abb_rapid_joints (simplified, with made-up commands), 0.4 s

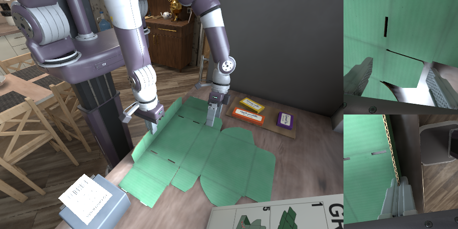R joints -9 30 43 99 24 7 -106, 370 -127 66, 0 5 -100, -100 -3 0, 2. L joints -5 59 26 67 39 28 -29, 535 83 32, 8 -31 -95, 0 95 -31, 93. Torso joints 948. Base. Camera 652 -429 497, -41 63 -66, 85 53 -2
T_ROB_R: MoveAbsJ [-9.3,30.4,42.9,99.4,24.3,7.2,-106.3], v10, fine, tool0;
T_ROB_R: g_MoveTo 2.4;
T_ROB_L: MoveAbsJ [-4.7,58.8,25.9,66.5,39.3,28.1,-29.5], v10, fine, tool0;
T_ROB_L: g_MoveTo 93.0;
Set_torso [948.0];
Set_base [0.0,0.0,0.0];

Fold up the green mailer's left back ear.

T_ROB_R: MoveAbsJ [-12.3,33.0,39.6,100.6,-0.4,6.5,-78.7], v40, fine, tool0;
T_ROB_R: g_MoveTo 0.0;
T_ROB_L: MoveAbsJ [-7.6,56.9,25.2,67.9,38.6,27.9,-25.7], v80, fine, tool0;
Set_torso [945.7];
